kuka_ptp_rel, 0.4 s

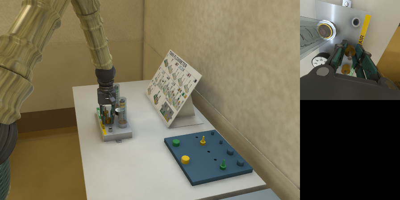R joints 133 -15 17 105 -5 -27 157, 682 30 64, 0 0 -100, -76 65 0, 27. Torso joints 692. Base. Camera -102 -822 743, 71 54 -45, 62 -78 3

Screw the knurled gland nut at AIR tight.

PTP_REL {A1 0.06, A2 -0.13, A3 -0.10, A4 0.03, A5 0.78, A6 0.03, A7 0.94}
GRIP(39.1)
